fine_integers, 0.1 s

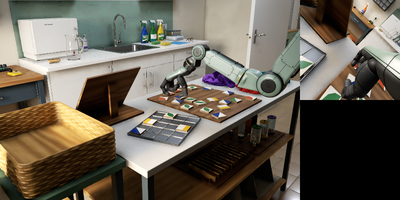R 658 261 57, 0 1 -100, 86 51 0, 30, tips 21 22 130, 22 90 131, 8 52 89, -14 49 79. Base. Camera -402 1029 488, 82 -48 -32, -51 -86 -2
65806,26090,5671,-15549,-27259,-64,3029,2112,2185,12998,2157,9039,13140,789,5209,8907,-1360,4863,7947,0,0,0

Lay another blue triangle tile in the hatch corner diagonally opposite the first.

67357,23390,4660,-15601,-27280,-26,3039,2105,2169,13005,2141,9052,13143,791,5211,8920,-1363,4890,7902,8,-1,0
